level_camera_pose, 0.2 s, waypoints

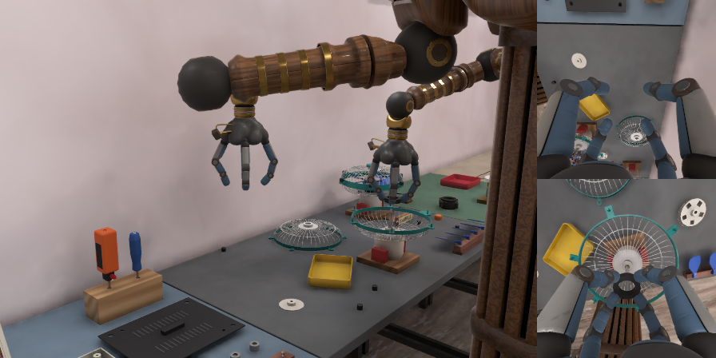R 387 435 1559, -3 100 -2, 98 2 -21, 43, tips 0 -30 178, 31 0 178, -1 32 178, -31 -1 178. L -66 354 1445, 0 100 0, -100 0 -6, 87, tips 0 54 179, 53 0 179, 0 -53 179, -53 0 179. Base. Camera 653, 0 24 97, 100 0 0
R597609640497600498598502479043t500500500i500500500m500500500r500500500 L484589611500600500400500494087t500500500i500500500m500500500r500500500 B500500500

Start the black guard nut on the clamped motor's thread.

R597610640497600498599503486028t500513494i480501490m501480491r516498493 L484589611500600500400500494088
